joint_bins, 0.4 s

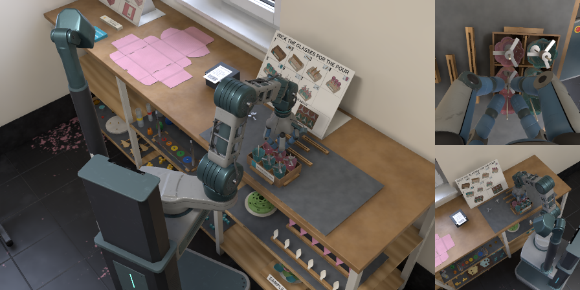R joints 72 -59 10 114 0 56 -129, 439 -235 112, 0 0 -100, -43 90 0, 21, tips 0 -19 157, 20 0 157, 0 20 158, -19 0 157. Torso joints 541. Base. Camera -783 -666 1385, 62 35 -70, 46 -89 -4

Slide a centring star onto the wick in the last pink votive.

109 137 139 103 129 142 135 36 128 128 128 128 128 128 128 128 128 128 128 128 128 128 128 128
